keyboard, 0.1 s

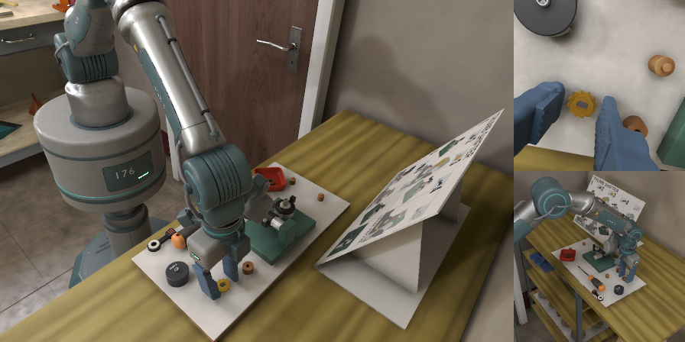R -23 554 382, 6 100 6, 66 -8 75, 34. Base. Camera 585, 3 62 78, 100 -5 0

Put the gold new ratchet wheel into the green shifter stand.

> f2
